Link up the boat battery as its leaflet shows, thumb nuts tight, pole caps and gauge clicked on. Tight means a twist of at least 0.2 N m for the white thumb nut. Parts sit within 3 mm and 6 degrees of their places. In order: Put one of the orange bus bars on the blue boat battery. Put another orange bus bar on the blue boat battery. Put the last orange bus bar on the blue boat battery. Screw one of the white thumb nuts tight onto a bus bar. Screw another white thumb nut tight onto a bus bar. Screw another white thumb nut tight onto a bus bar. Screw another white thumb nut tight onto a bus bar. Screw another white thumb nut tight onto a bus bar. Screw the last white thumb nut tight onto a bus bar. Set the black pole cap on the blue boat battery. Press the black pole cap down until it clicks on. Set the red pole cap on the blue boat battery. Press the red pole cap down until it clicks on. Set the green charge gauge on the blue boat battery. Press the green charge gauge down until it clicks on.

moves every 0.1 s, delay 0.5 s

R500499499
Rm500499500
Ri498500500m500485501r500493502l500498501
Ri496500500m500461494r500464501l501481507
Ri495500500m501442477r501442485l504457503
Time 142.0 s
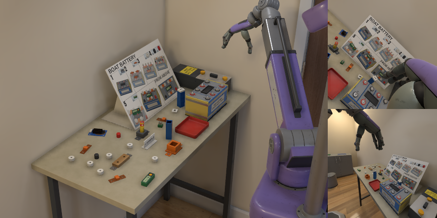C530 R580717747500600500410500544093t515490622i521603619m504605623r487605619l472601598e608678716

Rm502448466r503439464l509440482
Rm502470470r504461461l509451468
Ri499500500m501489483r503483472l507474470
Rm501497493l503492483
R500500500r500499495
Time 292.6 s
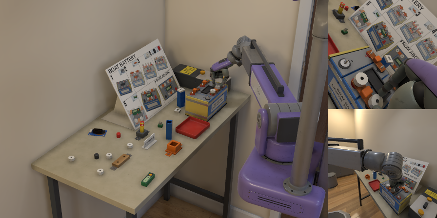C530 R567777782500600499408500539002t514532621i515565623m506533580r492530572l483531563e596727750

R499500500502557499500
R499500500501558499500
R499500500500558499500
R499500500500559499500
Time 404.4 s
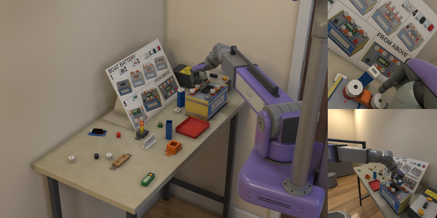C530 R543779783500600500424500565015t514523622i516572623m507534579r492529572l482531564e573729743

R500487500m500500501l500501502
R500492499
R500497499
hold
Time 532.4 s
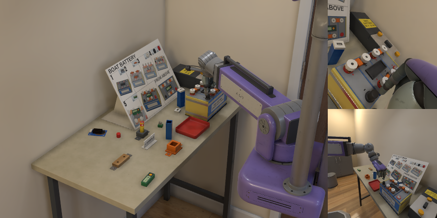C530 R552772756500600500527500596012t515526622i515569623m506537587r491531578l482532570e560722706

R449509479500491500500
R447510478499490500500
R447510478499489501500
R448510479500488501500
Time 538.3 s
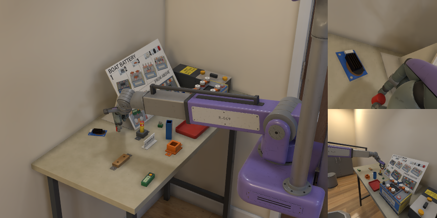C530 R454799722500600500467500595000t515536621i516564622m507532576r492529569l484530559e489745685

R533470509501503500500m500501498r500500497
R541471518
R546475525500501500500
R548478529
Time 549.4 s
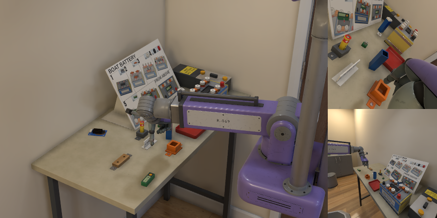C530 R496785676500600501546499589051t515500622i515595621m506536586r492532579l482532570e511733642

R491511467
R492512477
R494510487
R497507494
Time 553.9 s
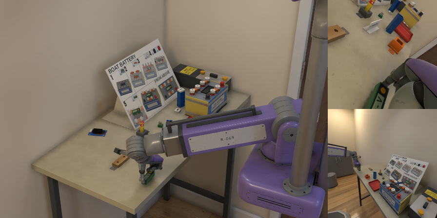C530 R489802644500600500546500589037t515508622i515586623m507533579r492530572l484531562e504746618

R501497501
R503488503
R505478509i502485501m500501498r500500497
R508472521
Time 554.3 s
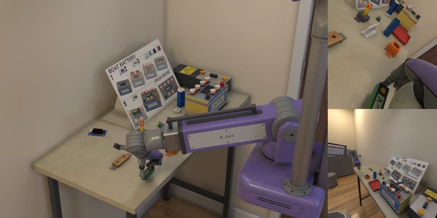C530 R489799644500600500546500589036t515508622i514586622m507532574r492528568l483530559e504744618

R512469533500501500500
R515472543
R516476551
R515482555501501500500
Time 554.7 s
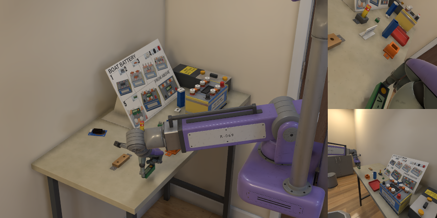C530 R490794646500600500546500589037t515508622i514586623m507532571r492529565l483531557e505740619

R516486557
R516488558501501500500
R517490558501501500500
R517492558
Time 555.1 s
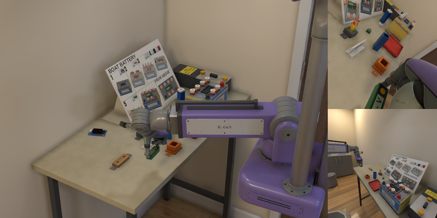C530 R495782663500600499546501589037t515507622i515584623m507533570r492529564l483531557e510730634

R519493558501501500500
R521494558501502500500
R523494557
R525494555501501500500
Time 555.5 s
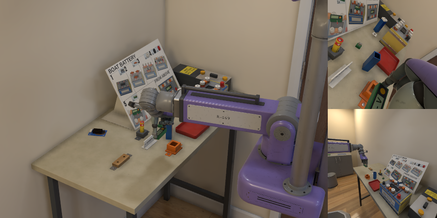C530 R502777688500600499548501588037t515507622i515584623m507533570r492529564l483531557e515726653

R528493555
R529493553502501500500
R531494552502502500500
R533494551
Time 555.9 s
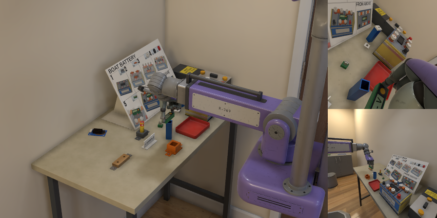C530 R511774713500600499550501587037t515507622i515584623m507533570r492529564l483531557e521724674

R534494550501501500500
R535494549
R535495549501501500500
R536496550
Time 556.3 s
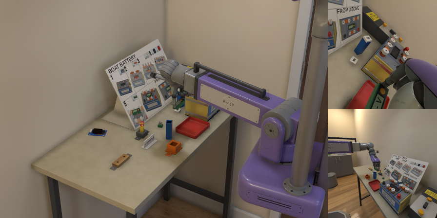C530 R524771736500600499551500586037t515507622i515584623m507533570r492529564l483531557e531721693

R534499549501501500500
R531503545
R525507538
R517512528
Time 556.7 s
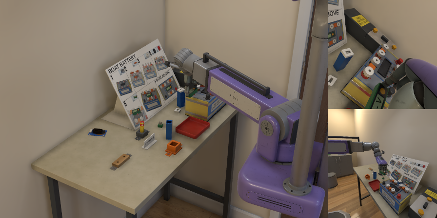C530 R539768758500600499552501585037t515507622i515584623m507533570r492529564l483531557e542719712

R510515518
R505513509
R502509504
hold
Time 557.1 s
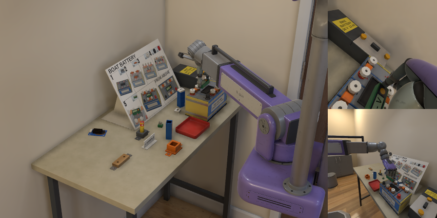C530 R553769777500600499553501585037t515507622i515584623m507533570r492529564l483531557e552720729

R500501500500501500500
hold
hold
hold
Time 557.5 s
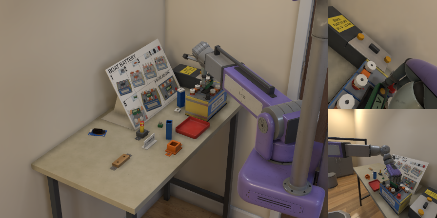C530 R556775782500600500553500585037t515507622i515584623m507533570r492529564l483531557e554725734

hold
R500499499
R500499498
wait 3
R500501501
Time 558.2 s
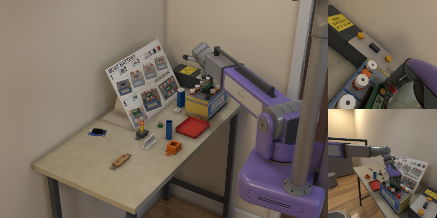C530 R555775782500600500554500584037t515507622i515584623m507533570r492529564l483531557e554725734

R500502502
R500504501
R500505500
R500506500
R500506499
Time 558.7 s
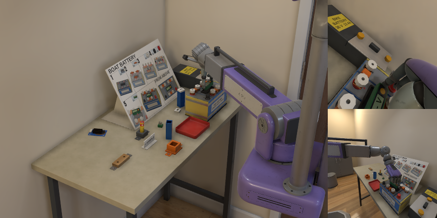C530 R555776782500600500554500584037t515507622i515584623m507533570r492529564l483531557e554725734

R501505499
R501503499
R500502500
hold
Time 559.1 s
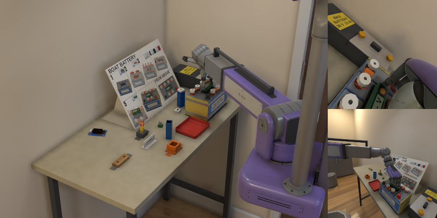C530 R555778783500600500554500584037t515507622i515584623m507533570r492529564l483531557e554727734

hold
Rt500512499i501490500
Rt500504500i500497500r500500499
Rt500499500i500501500r500500501
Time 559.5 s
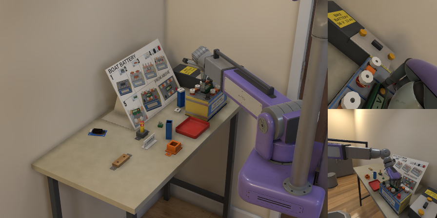C530 R555780783500600500554500584038t515506622i515585623m507533570r492529564l483531557e554729734

Rr499500500
Rt500499500r500500499
Rt500499500i500501500r500500499
Rt500497500i500503500
Rt500494500i500507499m500500505r500500503l500500503
Rt500496500m500501510r499501506l499500505
Rt501499500m500502511l499501510
R500498499i500501500m500503510l500500506
R500494499t500502500m499503507r500501503
R501491499t500501500m499502505r500501503l501500505
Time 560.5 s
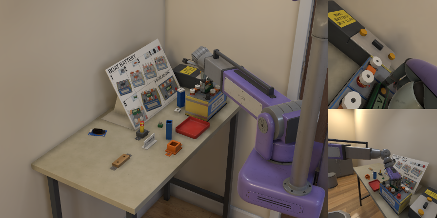C530 R555780783500600500554500584045t514502622i515589622m507533571r492528565l483531557e554729734

R501490499r500501503l500501506
R500491500r500501503
R500495500m500500501r500501503
hold
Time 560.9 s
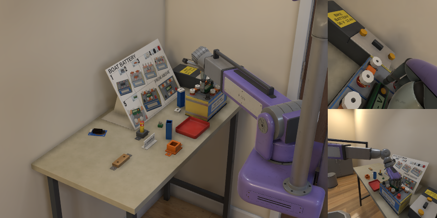C530 R555779783500600500554500584049t515501622i515593621m507535584r492530572l482531564e554728734

Rt500501500i500498500
Rt500505500i500495501
Rt500508500i500492501
Rt500511500i500492501
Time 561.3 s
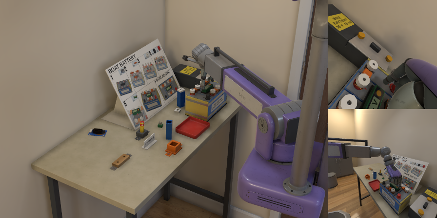C530 R555776783500600500554500584049t515501622i515593621m506536586r492531577l482532570e554726734

Rt500509500i500491501
Rt500507500i500491501
Rt500505500i500490500
Rt500505500i499491500
Rt500505500
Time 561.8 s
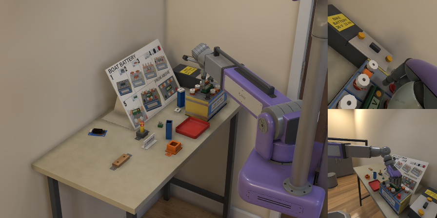C530 R555776783500600500554500584040t515507622i515587622m506536587r492532578l482532570e554726734

Rt500506500i500496500
Rt500496500i500496500
Rt501501499i501493499m500499499r500499498l501500499
R500499499t500504500i500500499m501500500r499500500l500501501
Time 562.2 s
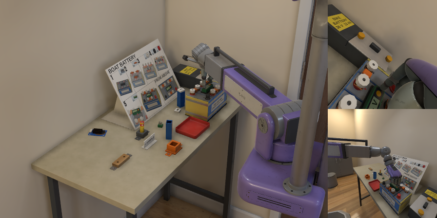C530 R555776783500600500554500584025t515516622i516576623m506536587r492532578l482532570e554726734

R498499495i500502500
R495499490m500501501
R492499486t500502500
R491500484l501500500
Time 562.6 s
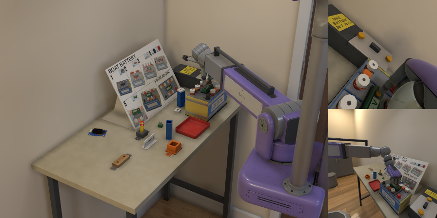C530 R555776783500600500554500584020t515518622i515570623m506536587r492532578l482532570e554726734

R495501489
R498503495
R499505499
R500506499
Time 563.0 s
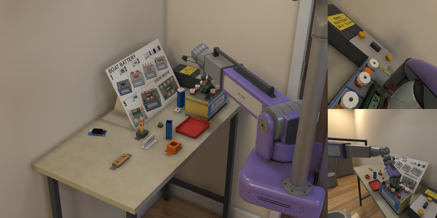C530 R554776780500600500554500584015t515524622i515570623m507536587r491532578l481532571e552726731

R500508499
R499511499
R499512499
R499514499
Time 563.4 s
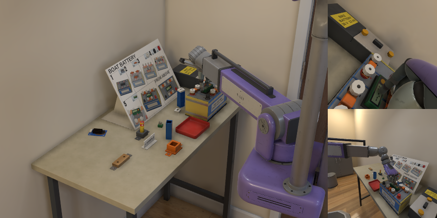C530 R552777776500600500554500584015t515524622i515571623m506537587r491532578l481532571e551727728

hold
Ri501497500
hold
Ri501496500
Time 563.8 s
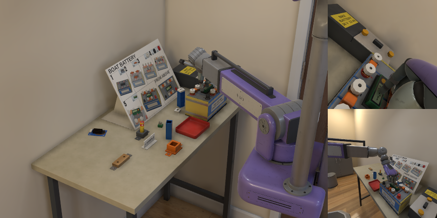C530 R551777776500600502554498584016t515524622i515572623m506537587r491532578l481532571e550728727

R500512500496500501500
R501506502i501495500
R502498503
R502493502
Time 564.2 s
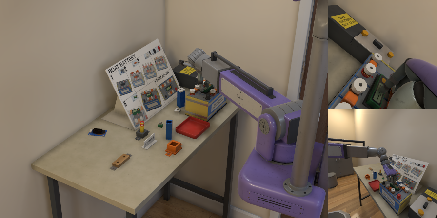C530 R551777776501600503554497584016t515524622i514573623m506537587r491532578l481532571e550728727

R501489501
R501489500i500502500
R500491500
R500495500
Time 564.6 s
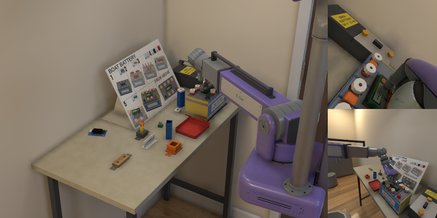C530 R552777776501600501554498584014t515524622i515570623m506537587r491532578l481532571e551727728

hold
hold
R502491495
R503481491t500497500i500504500
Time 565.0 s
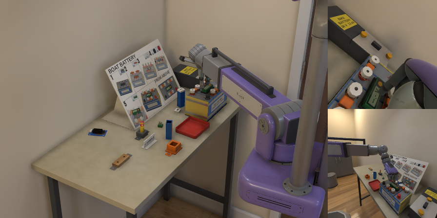C530 R552773776500600500554500584014t515524622i515569623m506537587r491532578l481532571e551723728

R505472486t500493500i500507500
R506467483t500490500i500510500
R506464482t500489500i500511500
R505467484t500489500i500511499
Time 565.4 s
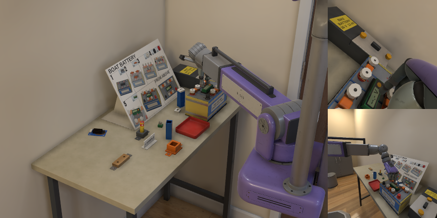C530 R552771776500600500554500584015t515524622i515570623m506537587r491532578l481532571e551722728

R505474488t500490500i500510499
R504480491
R503487494
R501491496
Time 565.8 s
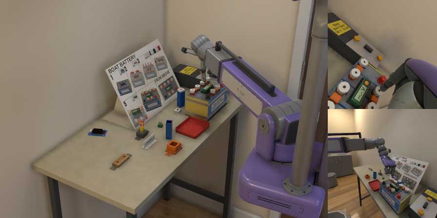C530 R554758769500600500554500584029t515515622i515580623m506537587r491532578l481532571e554711721

R501496498
hold
hold
hold
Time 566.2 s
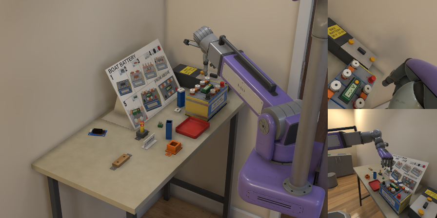C530 R556749765500600500554500584043t515506622i515590622m506537587r491532578l481532571e555703718

hold
hold
hold
hold
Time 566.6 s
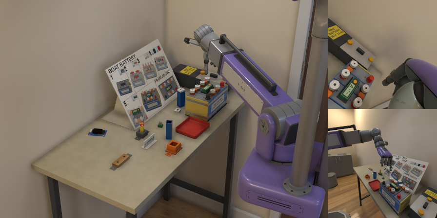C530 R556748765500600500554500584043t515505622i515590622m506537587r491532578l481532571e555702717

hold
hold
hold
hold
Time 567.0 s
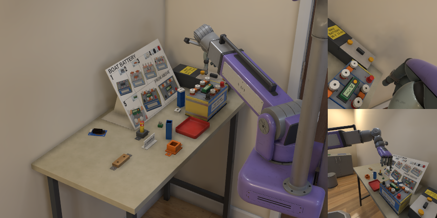C530 R556748765500600500554500584043t515505622i515590622m506537587r491532578l481532570e555702717

hold
hold
hold
hold
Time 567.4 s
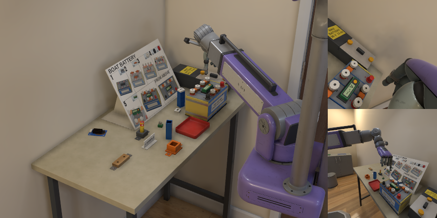C530 R556748765500600500554500584043t515505622i515590622m506537587r491532578l481532570e555703717

done
